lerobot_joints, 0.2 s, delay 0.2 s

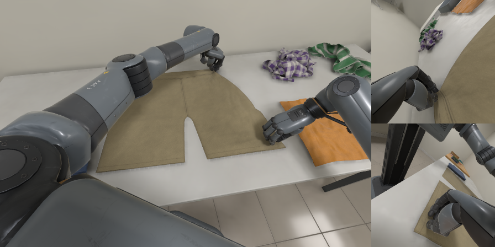R joints 35 47 -28 103 98 -97 -72, 491 -157 826, 0 1 -100, -51 86 1, 8, tips 16 35 124, 25 59 125, 6 59 125, -14 59 121. L joints 71 28 -60 39 86 -44 -35, 808 156 818, 19 9 -98, -67 74 -6, 0, tips 16 -43 121, 24 -57 125, 6 -56 124, -13 -51 121. Torso joints 565. Base. Head 22 54. Camera 117 27 1310, 54 22 -81, 37 -93 0
{"right_j1.pos": 35.4, "right_j2.pos": 47.4, "right_j3.pos": -27.8, "right_j4.pos": 103.2, "right_j5.pos": 97.8, "right_j6.pos": -97.5, "right_j7.pos": -71.6, "right_grip.pos": 8, "right_thumb_x.pos": 16.4, "right_thumb_y.pos": 34.5, "right_thumb_z.pos": 123.7, "right_index_x.pos": 24.6, "right_index_y.pos": 59.3, "right_index_z.pos": 124.8, "right_middle_x.pos": 5.6, "right_middle_y.pos": 58.8, "right_middle_z.pos": 124.7, "right_ring_x.pos": -13.6, "right_ring_y.pos": 58.7, "right_ring_z.pos": 121.0, "left_j1.pos": 71.4, "left_j2.pos": 28.4, "left_j3.pos": -60.0, "left_j4.pos": 39.1, "left_j5.pos": 85.7, "left_j6.pos": -43.9, "left_j7.pos": -34.5, "left_grip.pos": 0, "left_thumb_x.pos": 16.5, "left_thumb_y.pos": -43.4, "left_thumb_z.pos": 121.1, "left_index_x.pos": 24.4, "left_index_y.pos": -56.8, "left_index_z.pos": 124.7, "left_middle_x.pos": 5.6, "left_middle_y.pos": -55.7, "left_middle_z.pos": 124.3, "left_ring_x.pos": -12.9, "left_ring_y.pos": -51.2, "left_ring_z.pos": 121.1, "t1.pos": 564.8, "forward.pos": 0.0, "left.pos": 0.0, "turn_left.pos": 0.0, "pan.pos": 21.8, "tilt.pos": 54.4}

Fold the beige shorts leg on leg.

{"right_j1.pos": 35.9, "right_j2.pos": 46.9, "right_j3.pos": -28.1, "right_j4.pos": 102.0, "right_j5.pos": 98.2, "right_j6.pos": -98.0, "right_j7.pos": -72.1, "right_grip.pos": 22, "right_thumb_x.pos": 16.4, "right_thumb_y.pos": 27.0, "right_thumb_z.pos": 123.5, "right_index_x.pos": 24.8, "right_index_y.pos": 66.6, "right_index_z.pos": 124.8, "right_middle_x.pos": 5.6, "right_middle_y.pos": 66.8, "right_middle_z.pos": 124.4, "right_ring_x.pos": -13.9, "right_ring_y.pos": 66.8, "right_ring_z.pos": 121.1, "left_j1.pos": 71.6, "left_j2.pos": 27.7, "left_j3.pos": -59.9, "left_j4.pos": 37.8, "left_j5.pos": 86.0, "left_j6.pos": -43.9, "left_j7.pos": -35.4, "left_grip.pos": 0, "left_thumb_x.pos": 20.5, "left_thumb_y.pos": -64.5, "left_thumb_z.pos": 111.1, "left_index_x.pos": 23.4, "left_index_y.pos": -40.5, "left_index_z.pos": 117.6, "left_middle_x.pos": 5.6, "left_middle_y.pos": -48.7, "left_middle_z.pos": 120.9, "left_ring_x.pos": -12.9, "left_ring_y.pos": -50.3, "left_ring_z.pos": 121.1, "t1.pos": 564.6, "forward.pos": 0.0, "left.pos": 0.0, "turn_left.pos": 0.0, "pan.pos": 21.7, "tilt.pos": 54.4}
